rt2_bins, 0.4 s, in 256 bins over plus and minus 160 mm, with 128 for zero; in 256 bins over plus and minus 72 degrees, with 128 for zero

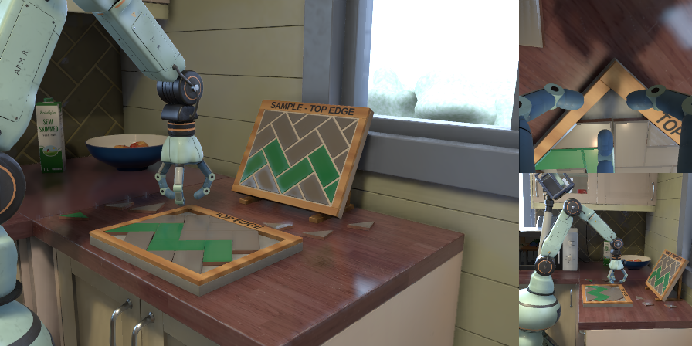R 402 46 52, 2 1 -100, 22 -97 -1, 50, tips 0 -33 134, 29 16 134, -28 16 134. Base. Camera -263 -803 359, 71 66 -22, 68 -73 1

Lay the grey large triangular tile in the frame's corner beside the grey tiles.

0 127 203 123 126 130 99 165 128 128 128 128 128 128 128 128 128 128 128 128
